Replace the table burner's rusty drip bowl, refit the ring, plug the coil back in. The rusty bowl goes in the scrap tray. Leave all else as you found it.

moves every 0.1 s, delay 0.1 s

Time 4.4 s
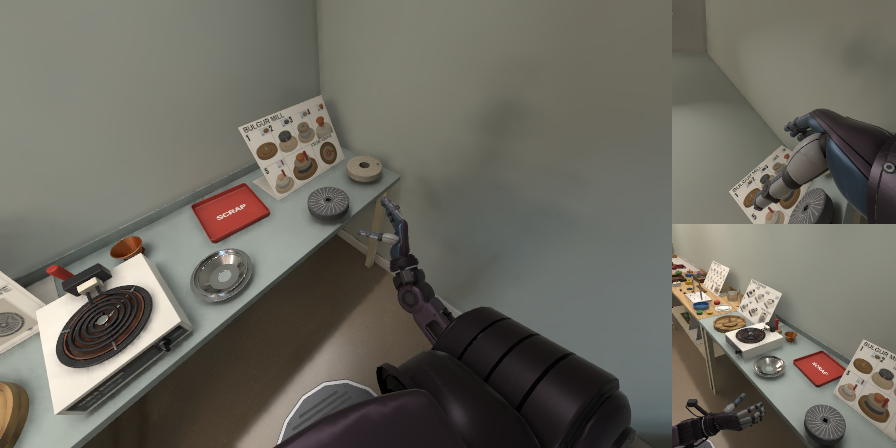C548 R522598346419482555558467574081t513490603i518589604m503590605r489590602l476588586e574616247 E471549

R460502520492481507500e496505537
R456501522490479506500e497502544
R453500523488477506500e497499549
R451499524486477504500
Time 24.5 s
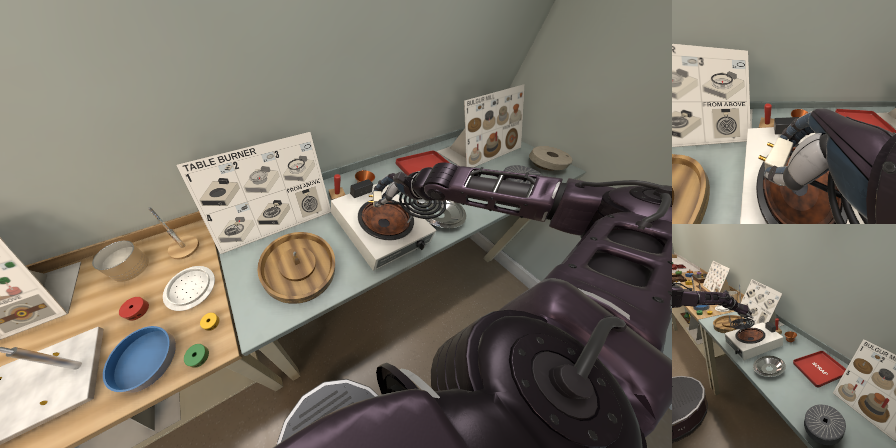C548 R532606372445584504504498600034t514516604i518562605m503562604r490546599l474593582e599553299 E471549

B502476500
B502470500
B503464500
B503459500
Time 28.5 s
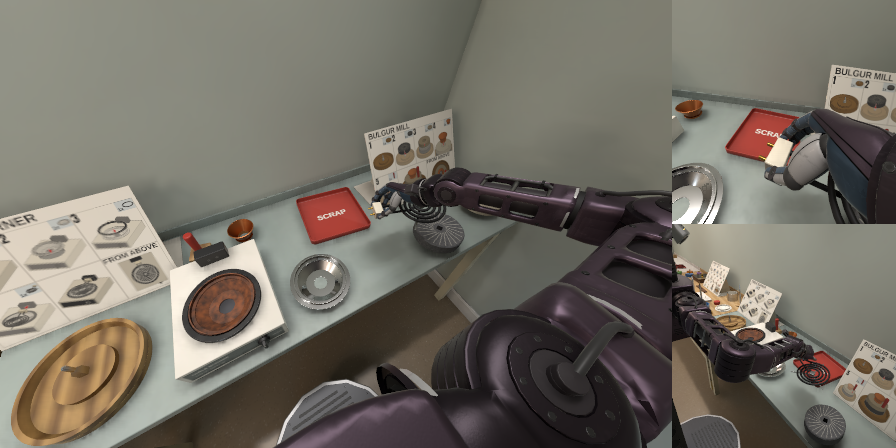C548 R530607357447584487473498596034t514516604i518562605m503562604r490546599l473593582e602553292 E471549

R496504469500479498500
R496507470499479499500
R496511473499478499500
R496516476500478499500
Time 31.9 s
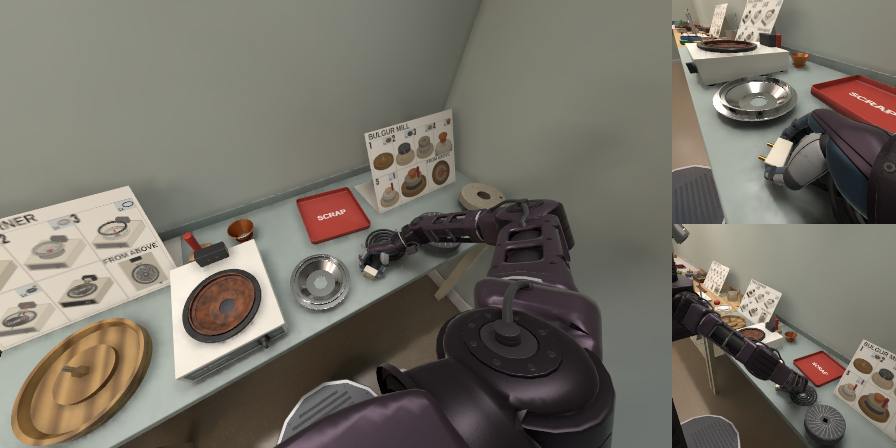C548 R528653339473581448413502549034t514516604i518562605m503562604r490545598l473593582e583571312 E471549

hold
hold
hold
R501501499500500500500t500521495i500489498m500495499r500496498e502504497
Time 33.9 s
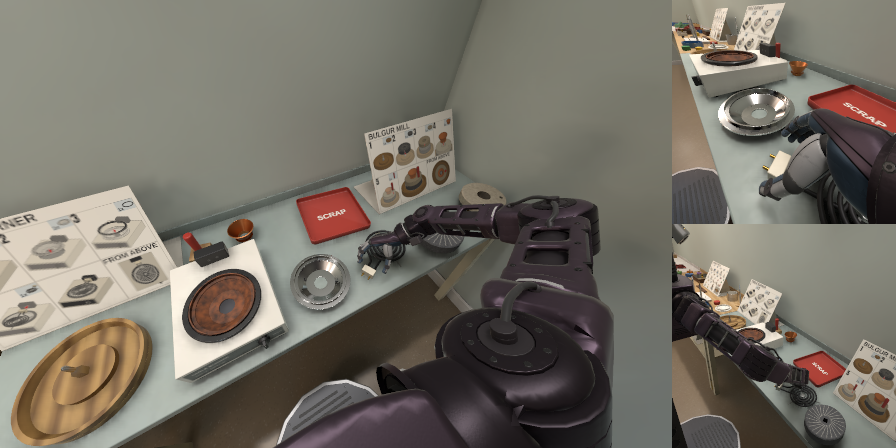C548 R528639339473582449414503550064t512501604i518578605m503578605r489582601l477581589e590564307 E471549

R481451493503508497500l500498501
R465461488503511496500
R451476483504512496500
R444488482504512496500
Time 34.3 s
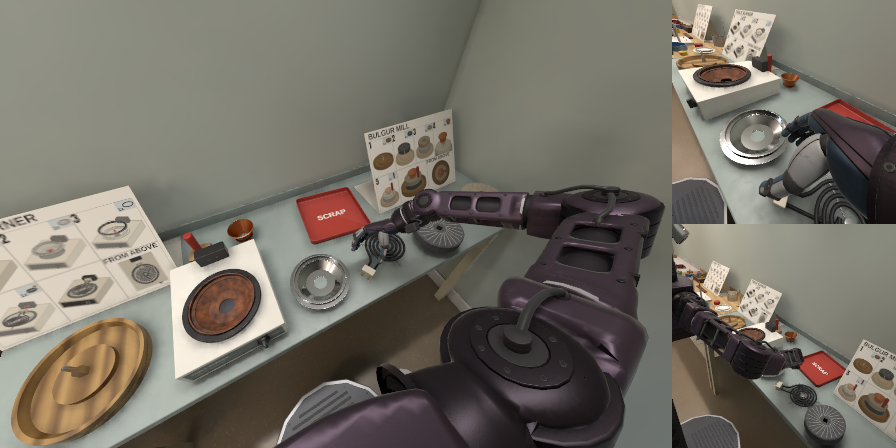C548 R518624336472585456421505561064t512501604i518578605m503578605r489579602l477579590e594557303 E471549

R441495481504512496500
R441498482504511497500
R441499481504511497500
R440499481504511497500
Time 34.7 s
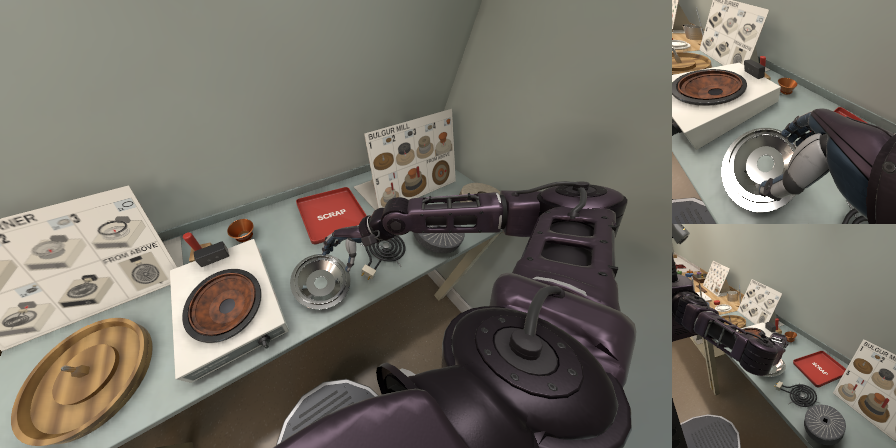C548 R496623329471589464430506571064t512501604i518578605m503578605r489579602l477579590e587562311 E471549

R439499481504512497500e455525530
R440499482505513497500
R439498482505513497500
R440499482505512496500e431528523
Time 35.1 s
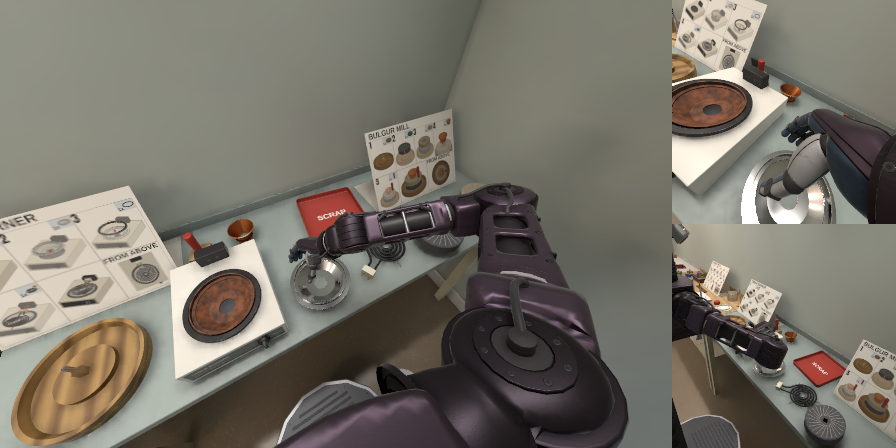C548 R474623323470592474442504581064t512501604i518578605m503578605r489579602l477579590e568572322 E471549

R439499481504512496500e423522519
R439499480504512496500e418512515
R440499480504511496500e415499511
R441499480505511496500e413487506
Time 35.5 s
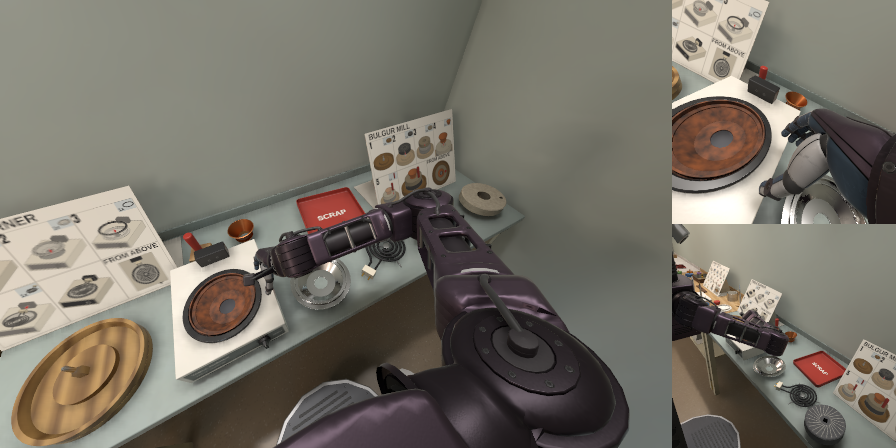C548 R452623317471594482455503589064t512501604i518578605m503578605r489579602l477579590e538578329 E471549

R443500481505510496500e413470501
R448499482504510497500e417459494
R459499486504508497500e434463490
R470498490503506498500e453475488
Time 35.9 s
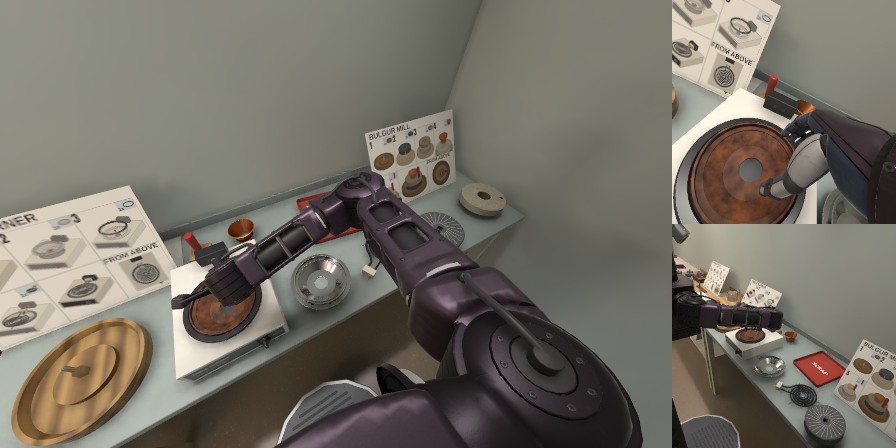C548 R433623311474596491467500594064t512501604i518578605m503578605r489579602l477579590e508565328 E471549

R484499494e476488492
hold
R499500498
R500500499500500500500
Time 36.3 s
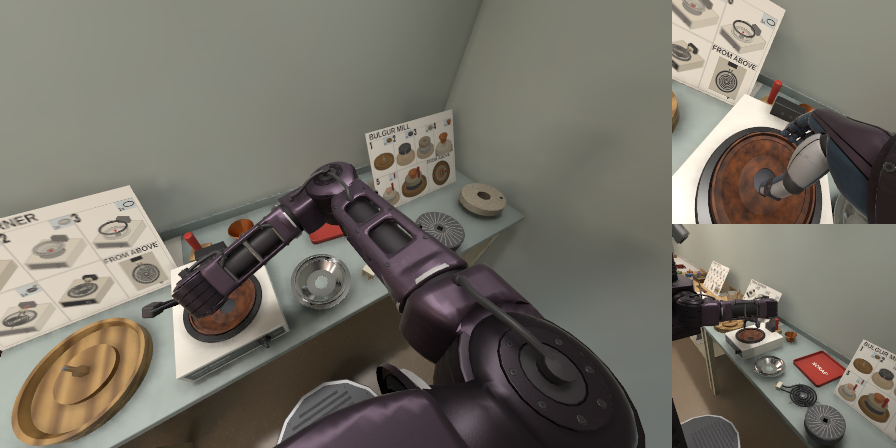C548 R428623310475597493469499595064t512501604i518578605m503578605r489579602l477579590e502562326 E471549

hold
Ri500501500
R500499499t500492500i500509498m500505499r500502499
Rt500482496i500521492m500516496r500510497l500505498
Rt500474489i500528486m500522492r500521493l499513493
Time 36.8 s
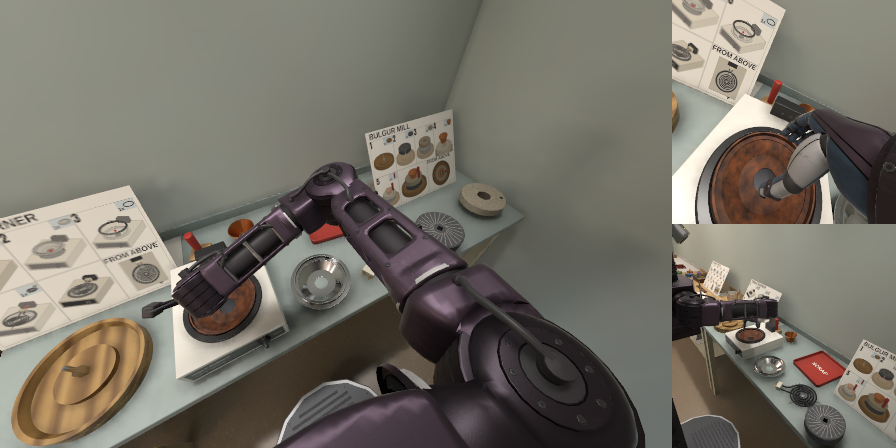C548 R428623310475597493469499595078t512493604i518586603m503583604r489581602l477580590e502562326 E471549

Rt500476486i500521489m500527487r501525490l499519487
Rt498484488i500514490r500523488l498522482
Rt501493494m500512493
Rt501497497i500503497r500507495
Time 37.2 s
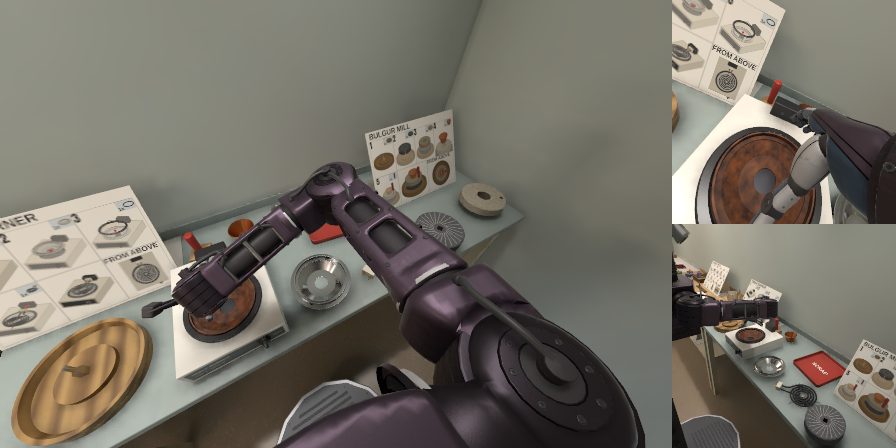C548 R428622310475597493469499595081t511470590i518609590m503609592r489609590l475601574e502562326 E471549

Rl499504495
R500503499t500504503i500495504m500494504r500495504l501496504
R501511498e497498499
R501519498i500496504m500494504e492495497
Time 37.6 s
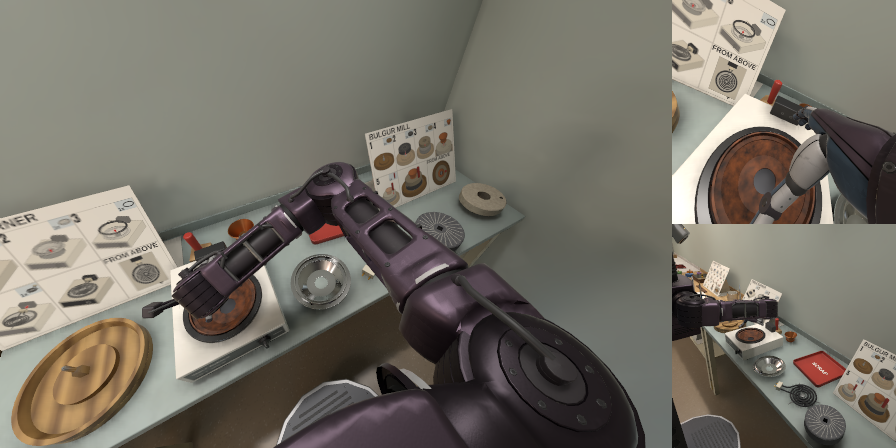C548 R428624310475597493469499595081t513472592i518606592m503607594r489607591l476600576e501563326 E471549

R502524498t500502502i500497503m500496503r500496503e491497496
R501524498t500502502i500497503e492500496
R501521499
R501517499t500502501i500499501
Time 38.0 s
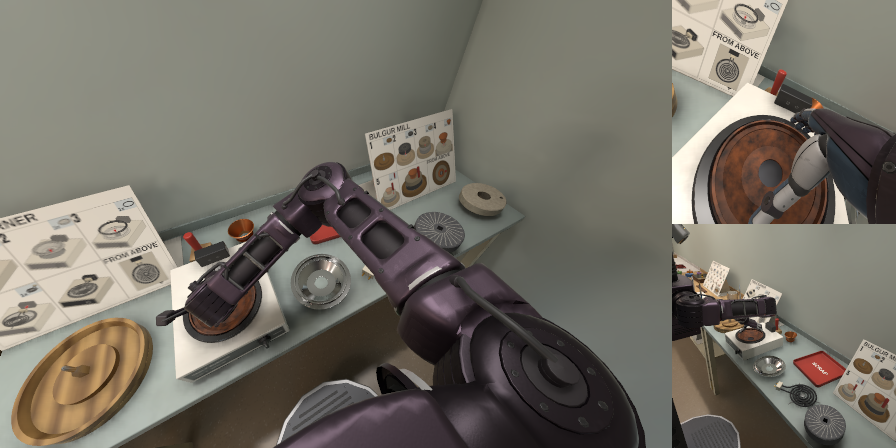C548 R429633310475597493469499595081t513475595i518603596m503603597r489603594l476597578e499562324 E471549

R501514499t500508504i500494503m500497501
R500510499t500501500i500498500m501500500
R499505499i500501500m500501500
Rt500497499
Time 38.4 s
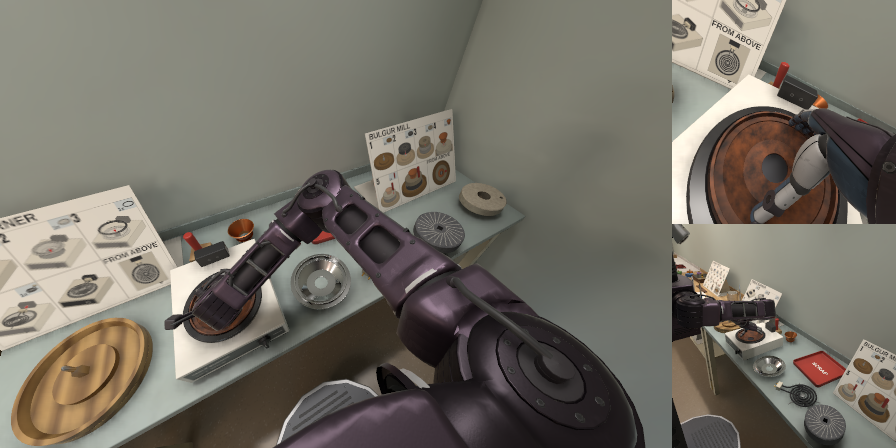C548 R429637310475597493469499595081t512477596i518600597m504602597r489603594l476597578e498565324 E471549

R500500499
hold
Ri500499500
hold
R500500499
hold
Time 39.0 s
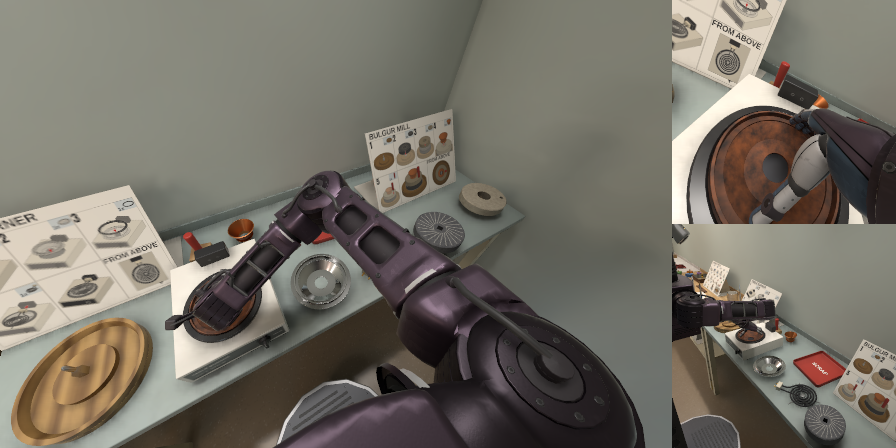C548 R429637310475597493469499595081t513476596i518602596m503603597r489603594l476598578e498566324 E471549

hold
R500502499t500497498i500503498m500503498r500503498l499503497
R500504499m500503497
R500505499t500498498m500503497l499503497
R500505500l499503497
hold
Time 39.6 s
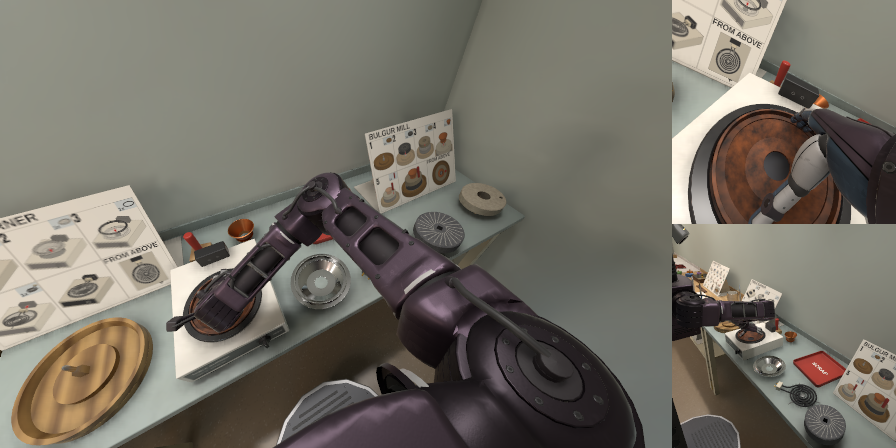C548 R429638310475597494469498595081t513474594i518605594m504607594r490606592l476600576e498567324 E471549

R500504501
hold
Rm499499501
Rr498500500
Rt501495494i500505495m499504496r498506495l499504495
R499504501t501494493m499505496
Rt501494493m499505496r497507494l499503496
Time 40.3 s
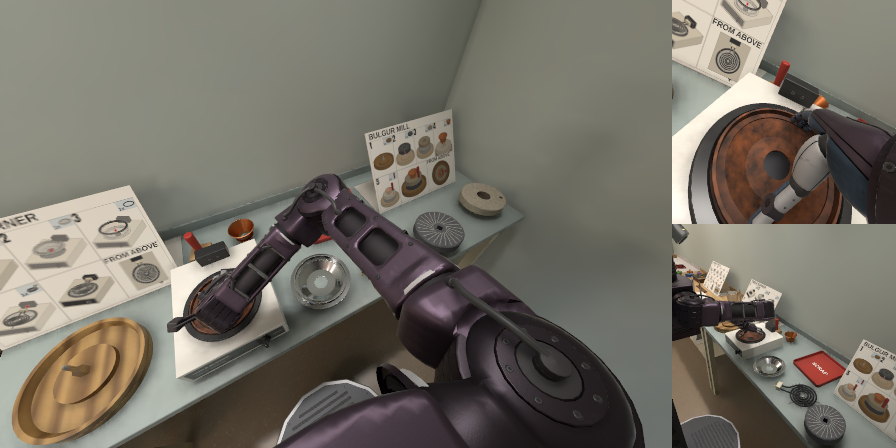C548 R429638310475597494469498595081t513473593i518607592m503609592r491607591l475604572e498567324 E471549

Rt501493493m500502499r497508494
R500503501t501492493m500502499
Rt502491492m500503499r496509494
Rt502491491r496510493
Rt502490491
Rt502489490r495511492
Rt502488489
Rt502487488r494512491
Rt502486487m500503498
Rr494513490
Rt503485486m500504498r494514490
Rt503484485r493514489
Rt503483484r493515488
hold
Rt503482483r492516487
Rt503481481r492516486
Rm500505497r492517485
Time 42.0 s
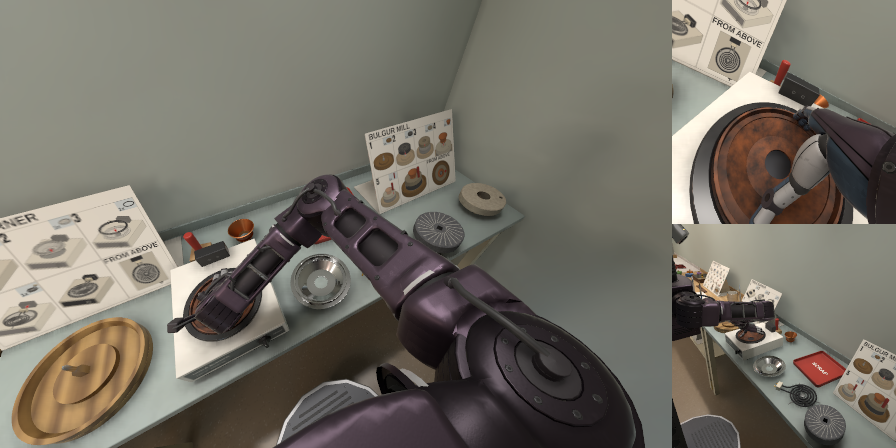C548 R429638310475597494469498595081t513473592i518610589m503610591r491607590l474606569e498567324 E471549

Rt503480479r491518484
R500502501t502480478r491518483
R500498501t502479478m501506497r491519483
R500493501t502479477r491519482
R500485501t503479476r490520481e502487504
R500477500t504478476r491520480e501482504
R500469498t505478476m501507496r493521479e502477505
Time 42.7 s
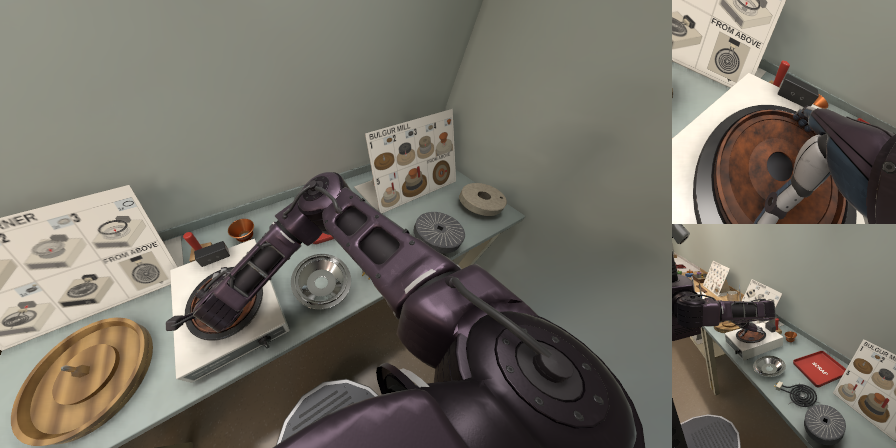C548 R429635310475597493469499595081t507473592i518610589m503610592r487608590l474606569e499563324 E471549

R500463499500501500500t505478475m502507496e502471505
R502458502500502500500r495521478e501462504
R506457507500504500500r495521477
R515466519500506499500t508478474r496521477e510453504
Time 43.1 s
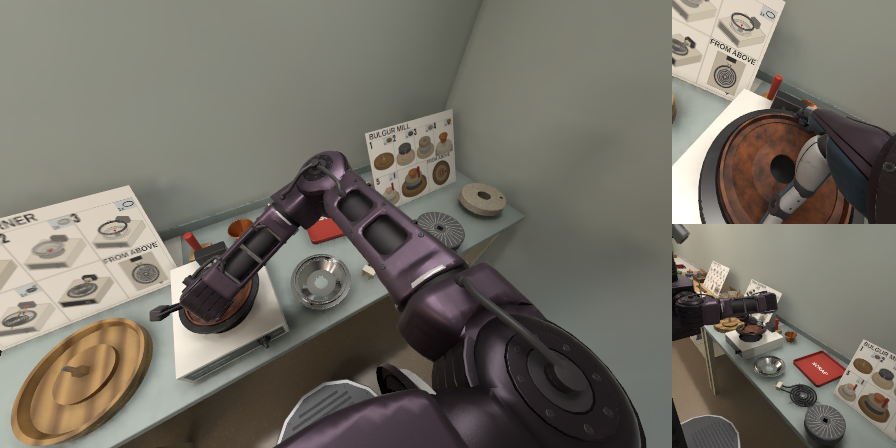C548 R430622310474596493471499596081t504473591i518610589m503610591r486608590l474606569e500551326 E471549

R524478531500508499500r496522476e523463509
R530489540500509499500m502506496r497522476e531475511
R532496541500508500500t510478474m501506496r497522475e537492513
R532497542500508500500m500501499r500523474e536496511
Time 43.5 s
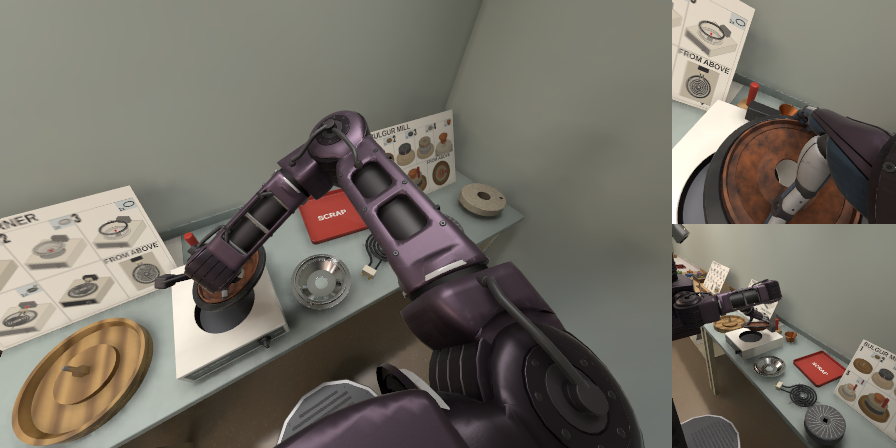C548 R439615322474597496481499598081t501473590i518610589m505615588r485608590l474606569e510542329 E471549

R532498541500508500500t511478475m499496502r501523474e538495510
R531498541500508499500m498495503r502523474
R531499541501508499500m499496503
R531498541501508500500r500522474
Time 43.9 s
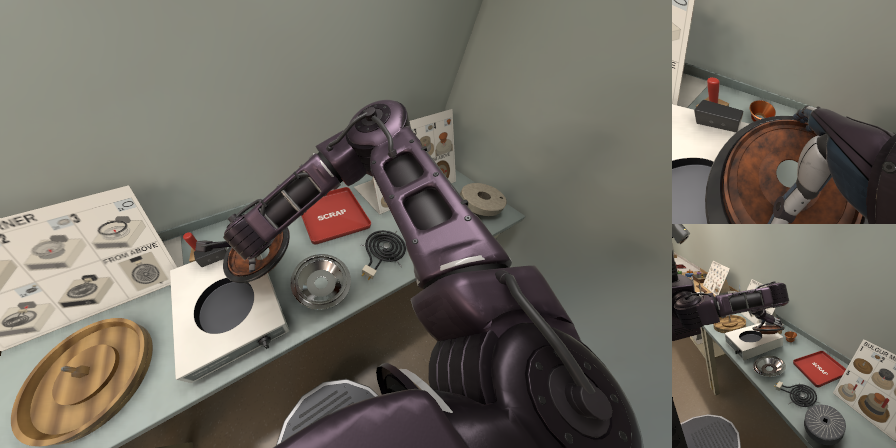C548 R451614338474597498491500600081t499473589i518610589m504613589r488609589l474606569e523541332 E471549

R531499541501508500500t512478475m499498501r501522474l500500501
R531499541500508500500t512478475m499498501
R531499541500508499500t513478475m499497501
R531498541500509499500
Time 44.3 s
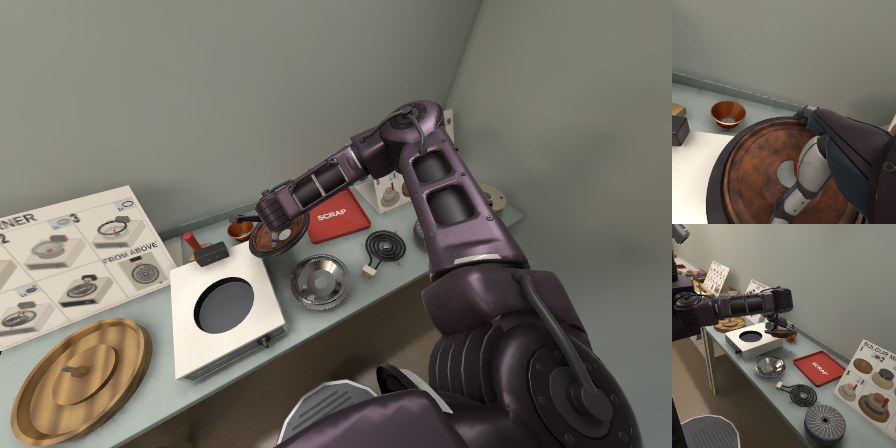C548 R462615354473596500501500600081t499473589i518610589m504612590r488609589l474605570e535542333 E471549

R531498541501509499500r502523474e522500499
R531498541501508500500m498497502e521498498
R531498541501508500500m500500501
R531497541501508500500t513478475m500501500
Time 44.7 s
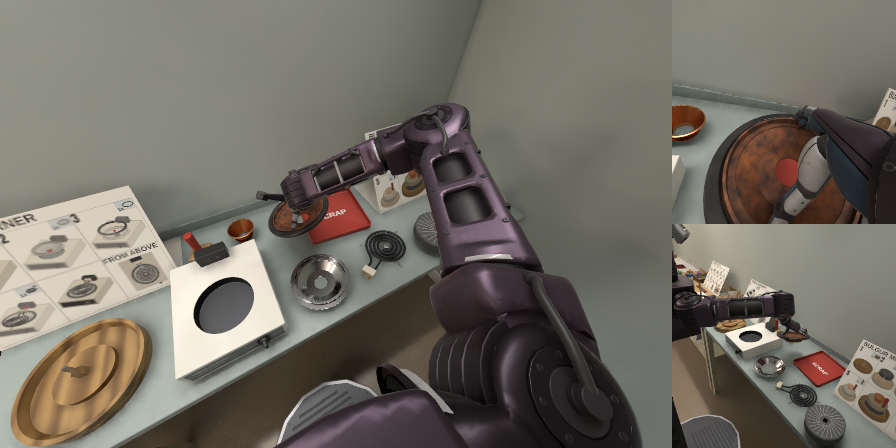C548 R474615370474596503511500599081t499473589i518610589m503609591r491609589l475604571e543542332 E471549

R531497540501508500500r499522474l499502498e516510499
R531498540500508500500r498522474
R531500541500509499500l499502497
R530505540500509499500l499502496
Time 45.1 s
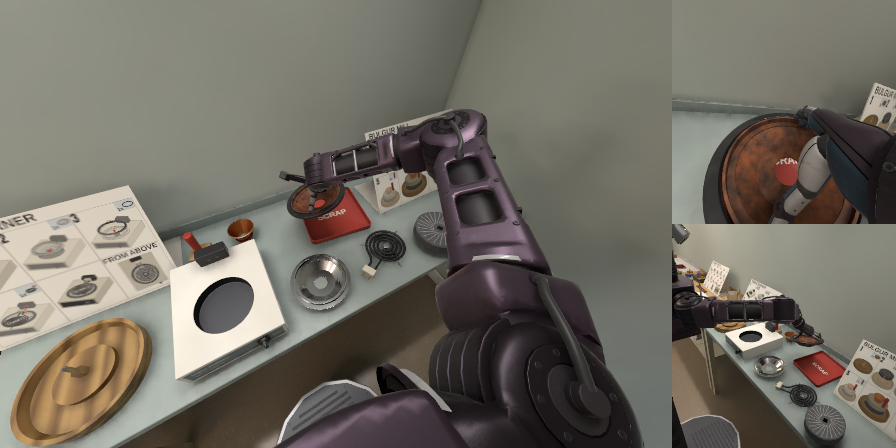C548 R486615386474596506522500598081t499473589i518610589m503610591r491609588l475604571e548546332 E471549

R528511538501509499500t513478475r498522475l499503496
R522525528501508500500r497522475
R514536518501508500500l499503496
R506544507501506500500l500499501e482526502
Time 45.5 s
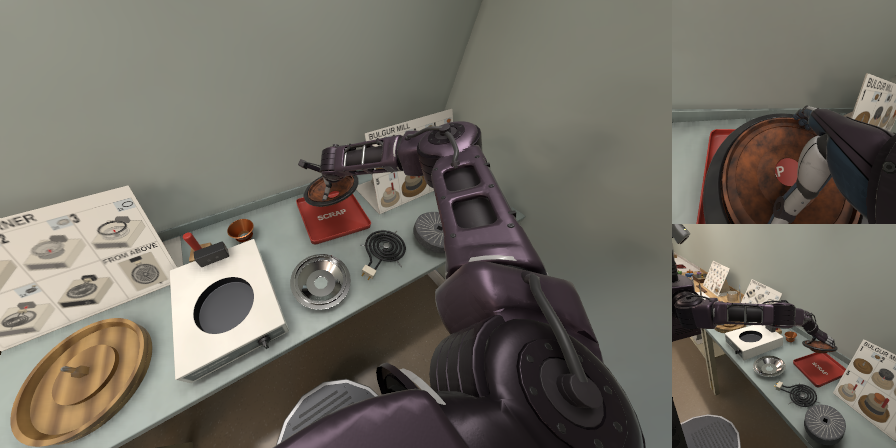C548 R496621399476597509532500595081t499473589i518610589m503610591r491609588l473607566e546553332 E471549

R501544502501505500500t513478475l501498503
R499536498r497522475
R499527497
R499514497
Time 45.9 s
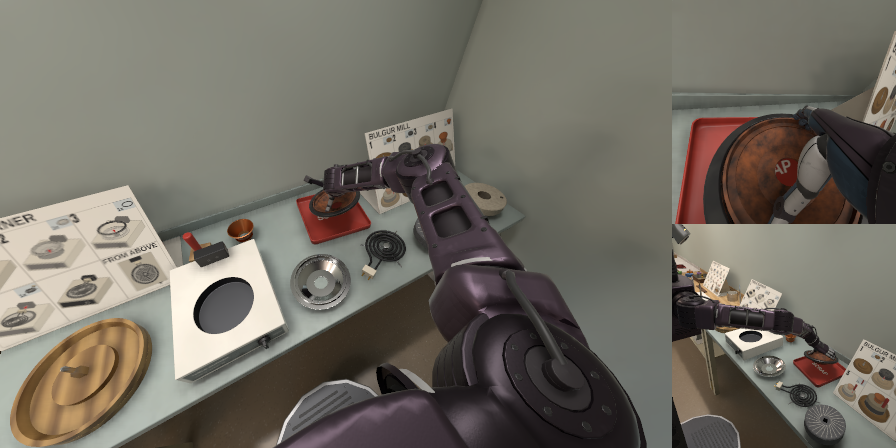C548 R497637401476597510537500593081t499473589i518610589m503610591r490609588l474606569e541561332 E471549

Rt513478475
hold
hold
Rt513478475
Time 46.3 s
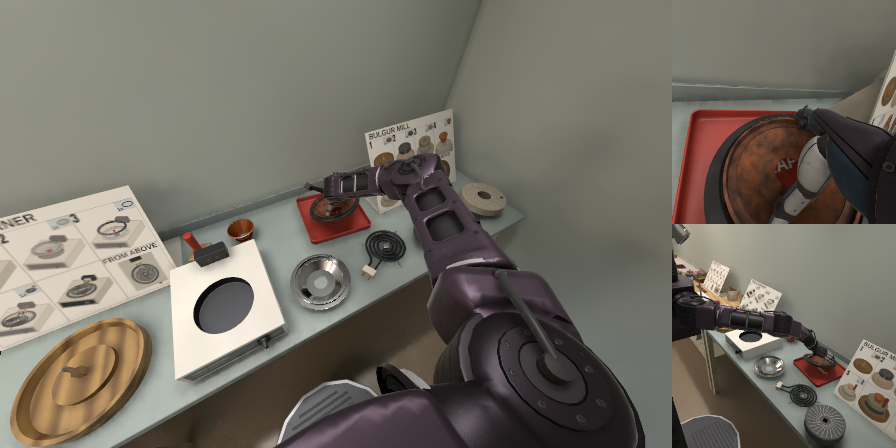C548 R497640400476596511537499593081t499473589i518610589m503610591r490609588l474606569e540563332 E471549

Rl500499501
hold
Rt513478475r497522475
Rl500500499
Rl499502497
Rt513478475
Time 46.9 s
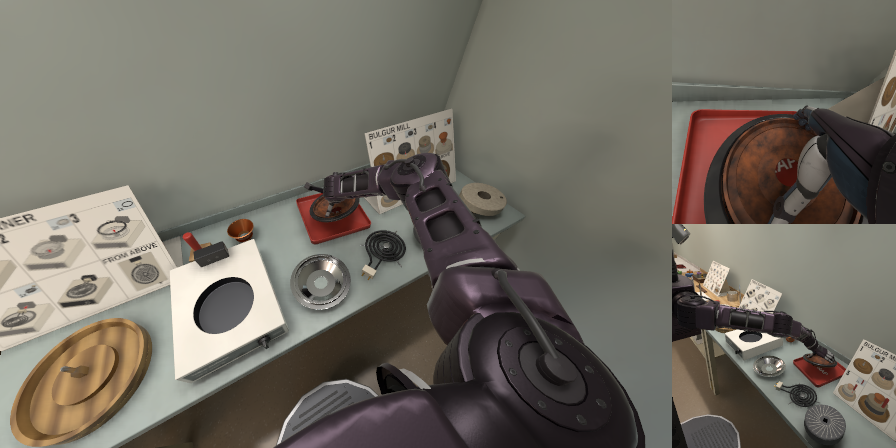C548 R497640400476596511537499593081t499473589i518610589m503610591r489609588l475603572e540563332 E471549

R500499499l499503496
R500501498502500502500t513478475l499502497
R500503498503500506500
R500505497505500510500t513478475r498522475
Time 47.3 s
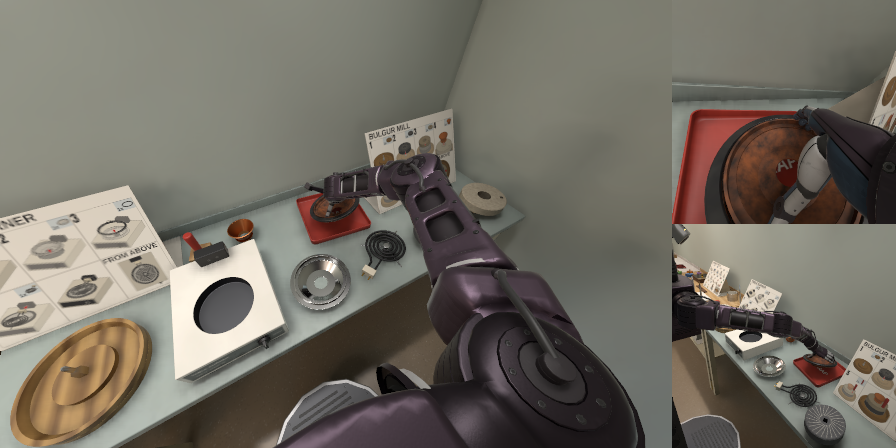C548 R497641400474596512537499593081t499473589i518610589m503610591r489609588l475604571e541564332 E471549

R500506497506500511500
R499508496506500512500t513478475
R499508497506500511500r499522475
R499509498505500509500t513478475
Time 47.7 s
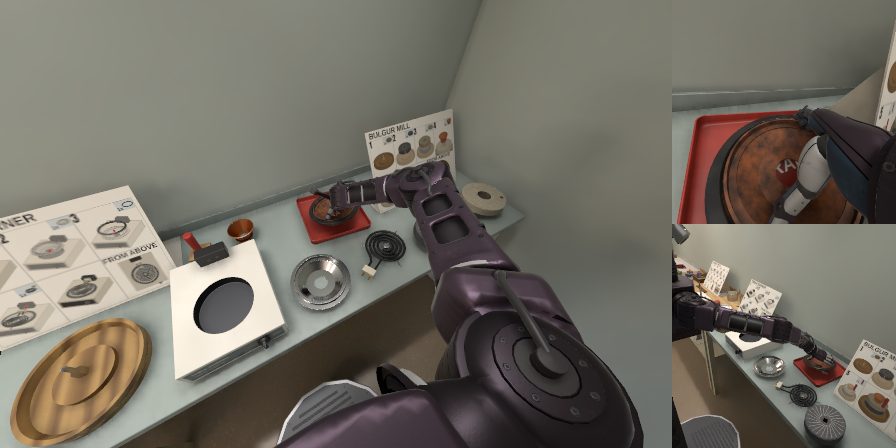C548 R496643400461590518538497593081t499473589i518610589m503610591r489609589l475604571e546568330 E471549

R500509498503500505500l500501498
R500509498t513478475l499502498
R500508498501500501500
R500508499t513478475l499502497e495506499
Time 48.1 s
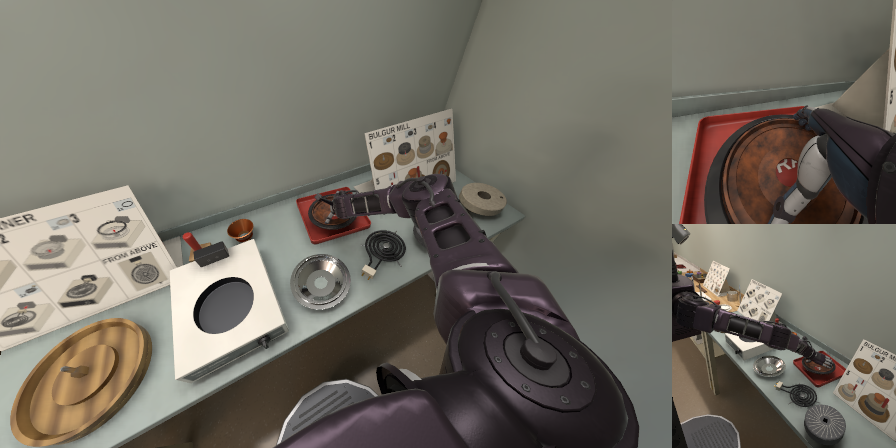C548 R496647400455587522538497592081t499473589i518610589m503610591r489609588l475604571e546573329 E471549

R500506498l499502497e495503500
Rt513478475
Rt512478476l500501498
Rt512478476m500501499
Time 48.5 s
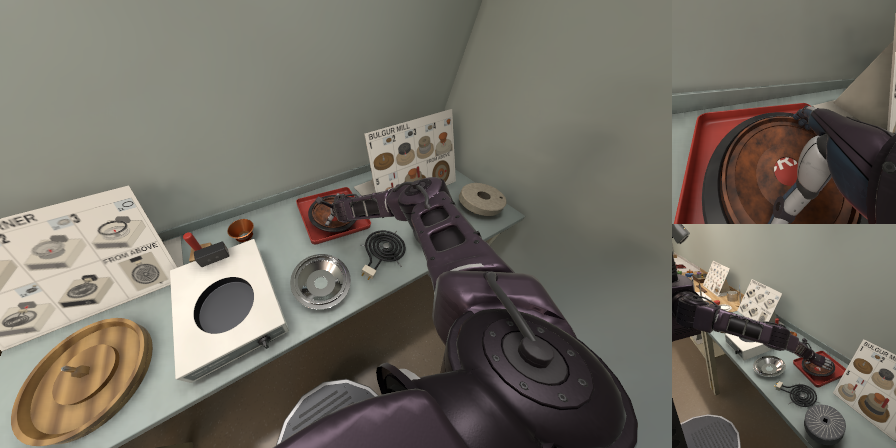C548 R496649401454586522538497592081t499473589i518610589m503610591r491609588l474605571e545573329 E471549

Rt512478476r497522475
R499501499t514483487i500497503m500497502r497514488l501496504
R499500499t513497502i500495504m500496504r498502500l501496505
R499499499t512501504i500496504r498498503
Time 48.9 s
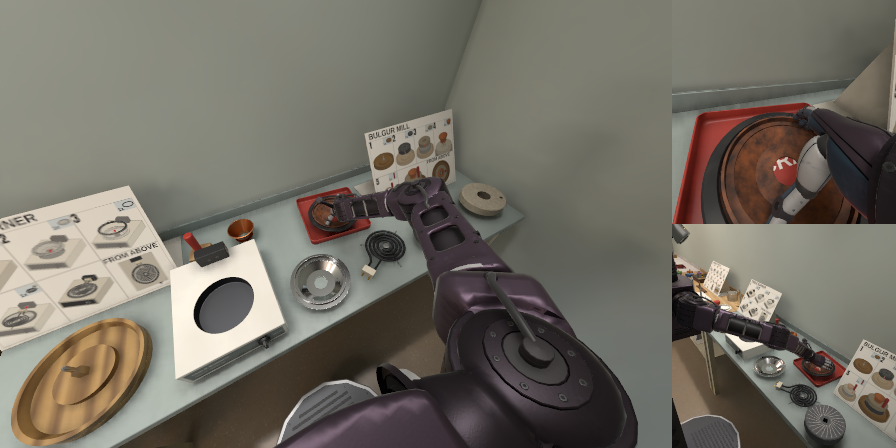C548 R496649401455586522538496592081t506472591i518607592m503608593r491608589l475602574e545573330 E471549

R498499499t507502503i500496504m500496504r499497503
R499498499i500497503m500497503r499495504
R499497499t501502501r500496503
R500497499t500502501i500497501
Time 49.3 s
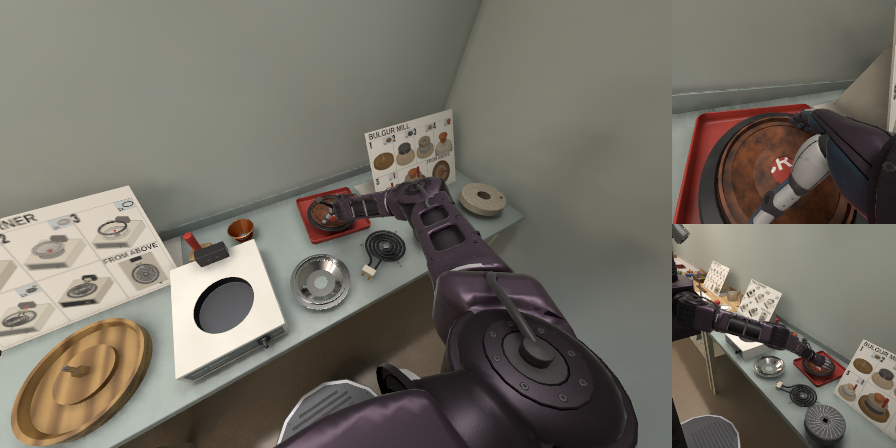C548 R496649401455586522538496592081t513474594i518603596m503604597r490605593l476600576e545573329 E471549

Rt500512506i500491504m500494502
R500498499t501523510i500485506m500491502
Rt501523509
Rt500492496i500507497m500504499
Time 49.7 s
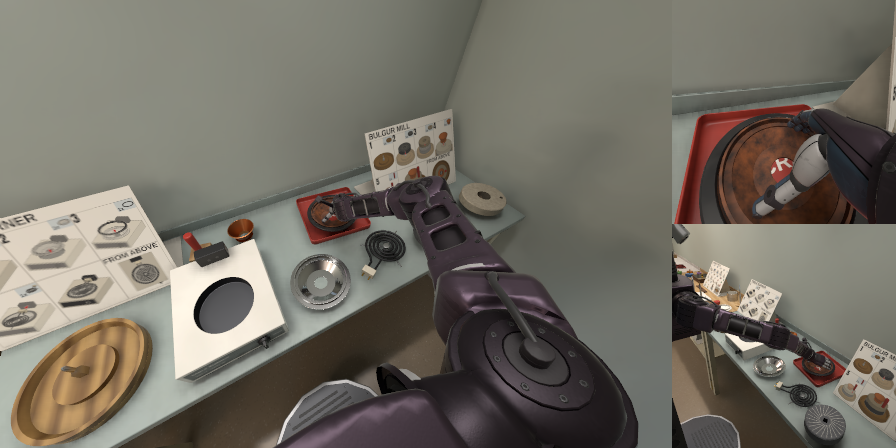C548 R496648400455586522538496592081t513493603i517590601m503596599r490604594l476600576e545573329 E471549

Rm500507498
hold
hold
hold
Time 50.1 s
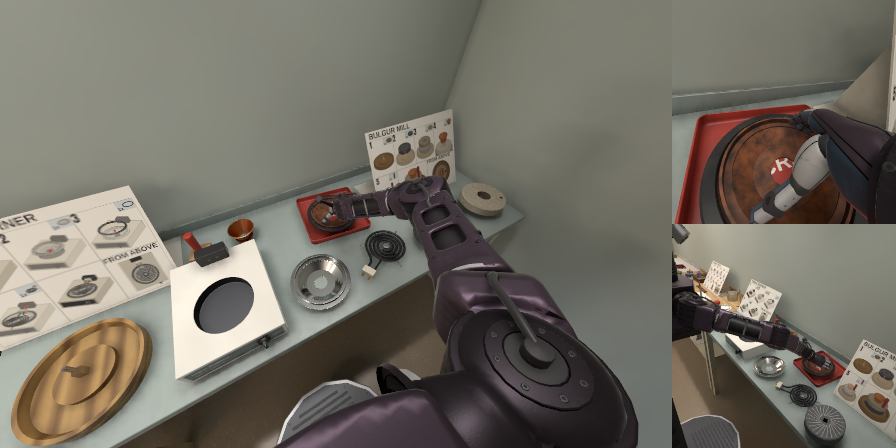C548 R496648401455586522538496592081t512477596i518602596m503603597r490603594l476600576e545573329 E471549

hold
R500490499
R500481498
R499470494500499499500
R498466487500497499500
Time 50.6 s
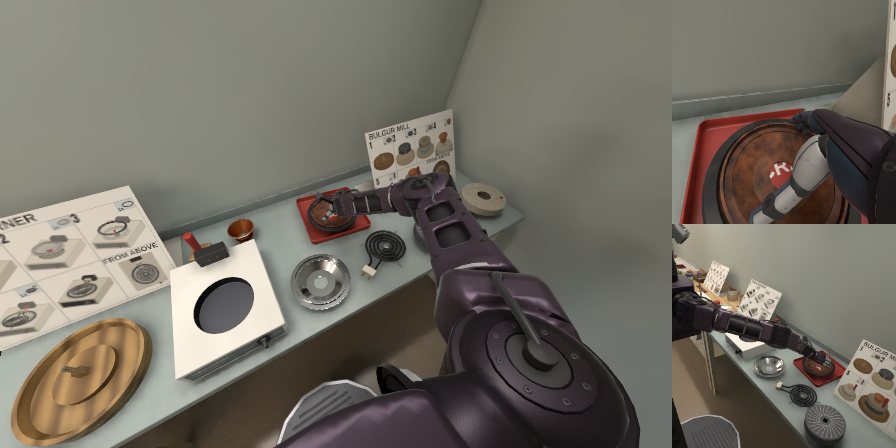C548 R496643400455587522538496593081t512476595i518602596m503603597r490603594l476600576e548569330 E471549

R496469471499492497500e526474499
R495480455499487495500e527479497
R493489443499483493500e528484494
R492493439499482493500e526487493
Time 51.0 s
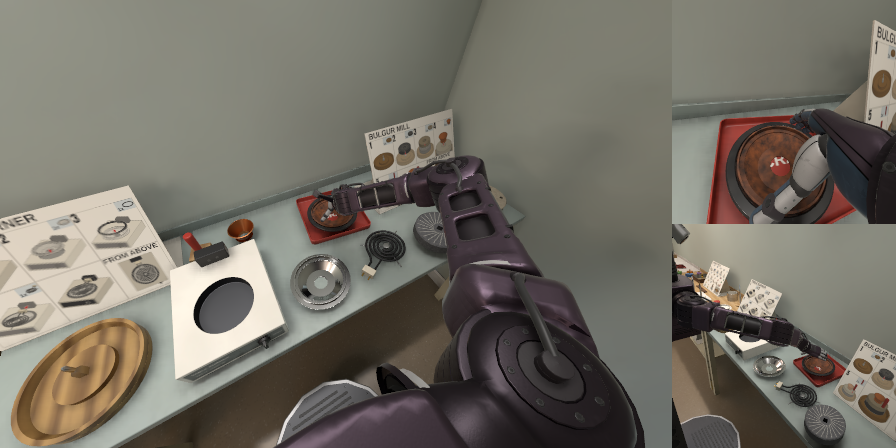C548 R495634386458589516524495597081t513476595i518602596m503603597r490603594l476600576e558561329 E471549

R492494439499482493500e520490494
R492494439498482493500
R492495438498482493500
R492494438498482493500
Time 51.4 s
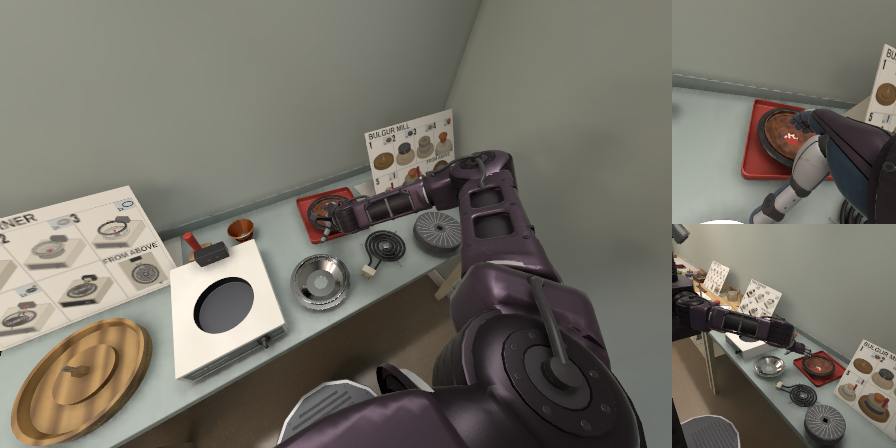C548 R492632363463593505502495600081t513476595i518602596m503603597r490603594l476600576e564558327 E471549

R492495438498481493500e506493498
R492495440499482493500
R492499443499483494500e501504499
R493505450499485494500e501512499
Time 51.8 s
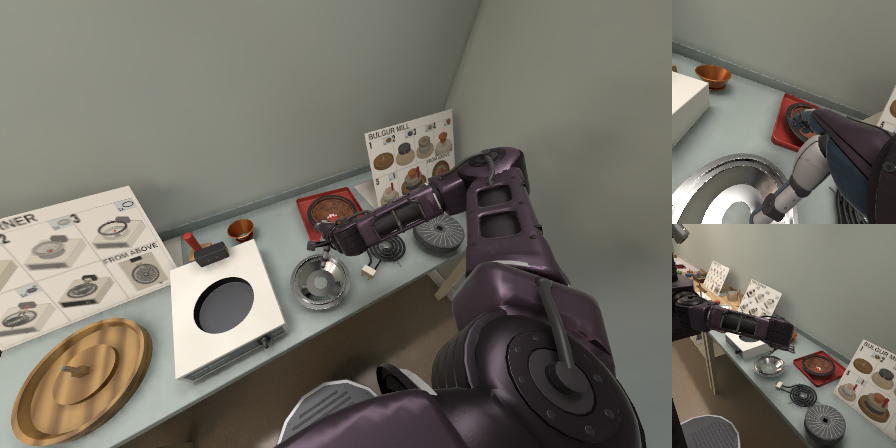C548 R489630341471596497479497598081t513476595i518602596m503603597r490603594l476600576e566557326 E471549

R496512465498489496500e497514499
R497516481e496510501
R499513493
R499507498
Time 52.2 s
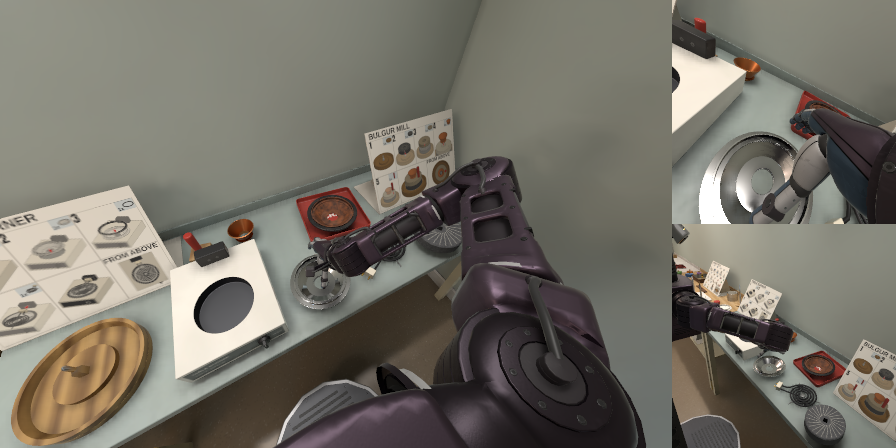C548 R488635332475597493470499595081t513476595i518602596m503603597r490603594l476600576e564561326 E471549

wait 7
R499500499
hold
hold
R499507499
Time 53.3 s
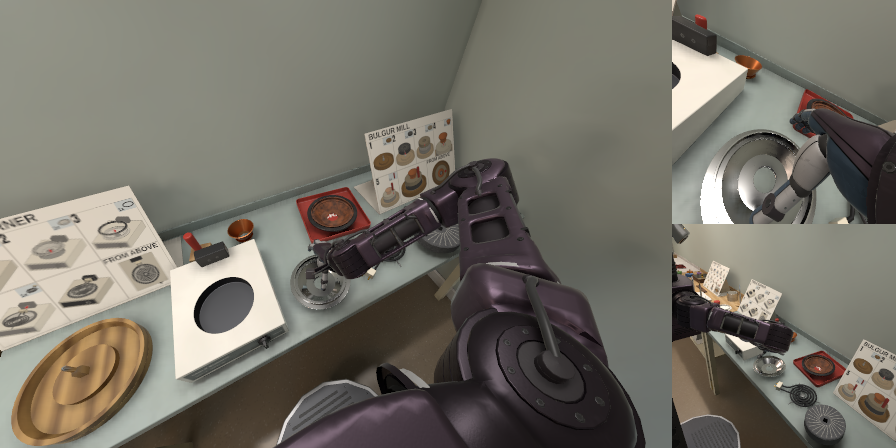C548 R488636332475597493470499595081t513476595i518602596m503603597r490603594l476600576e564562327 E471549

R498515498
R497523497
R497525498
R498522498
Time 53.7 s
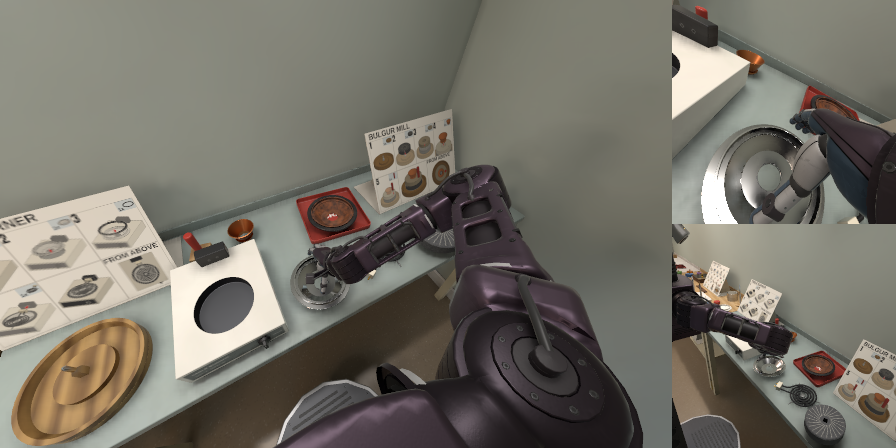C548 R487643331475597492470500595081t513476595i518602596m503603597r490603594l476600576e562566327 E471549

R499518499
R499514499e495507500
R499512499e495505501
R499507499
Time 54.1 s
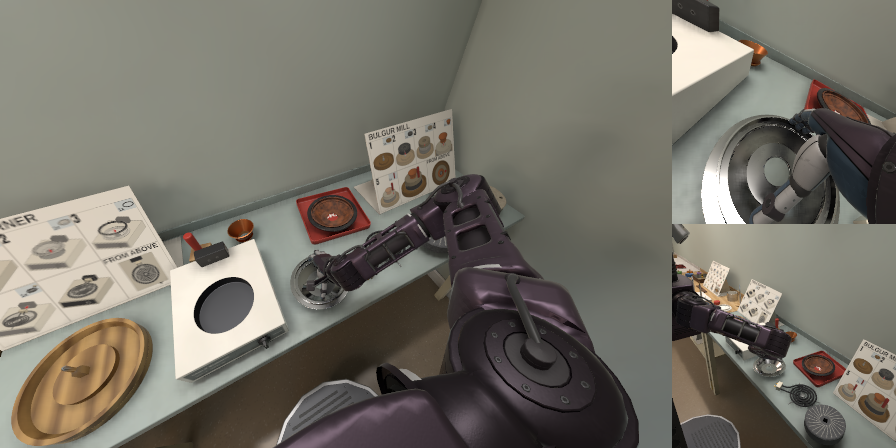C548 R487649331475596493470499595081t513476595i518602596m503603597r490603594l476600576e560570327 E471549

hold
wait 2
R500501499t500497498i500503498m500503498r500502498l500502498
R500503499
R499505500r500502498
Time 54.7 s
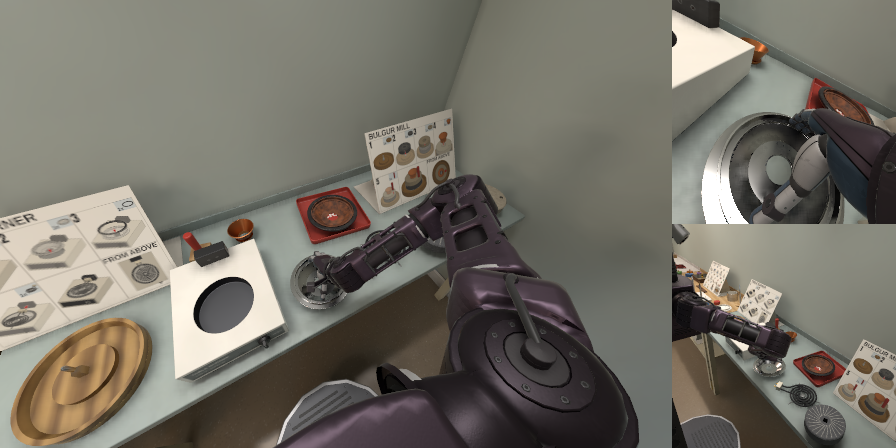C548 R487650331475597493470499595081t512475595i518603595m503604596r490604593l476601575e560570327 E471549

R499504500
R499503499
hold
Rm500499501
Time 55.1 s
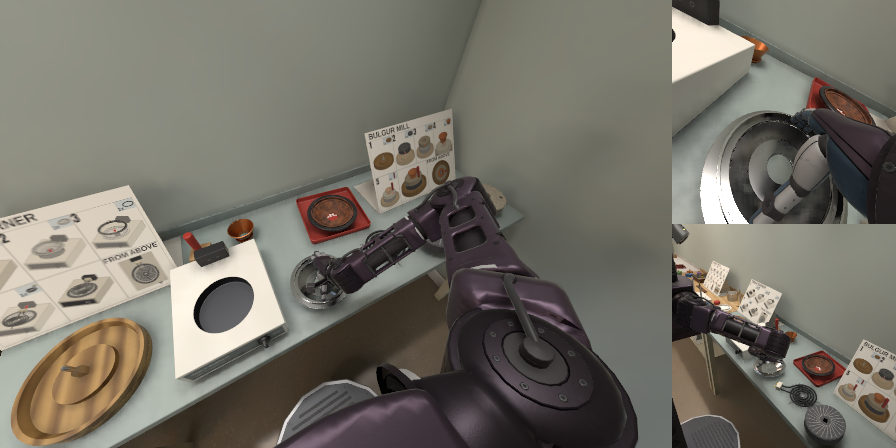C548 R487651332475597493470499595081t512474594i518605594m503607594r490606592l475602574e559571327 E471549

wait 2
R500504499499499499500t500495495i500505495m500504496r500505496l499504495
R499507499m500505495
R499507499m499505495r500505496l499503496
Rt501495496i500504497m499505497r499504497
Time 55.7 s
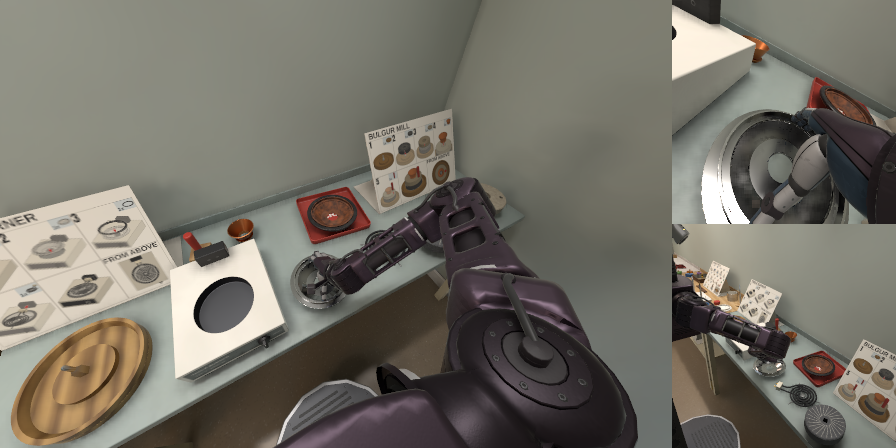C548 R487652332475597494469498595081t512473592i517607591m504608591r490608589l474605570e559572327 E471549

Rt501494495i500504497r499504497
Rt502493494i501505497m498505497r498505497
hold
Rt502491493i501505497m498505498r498505497
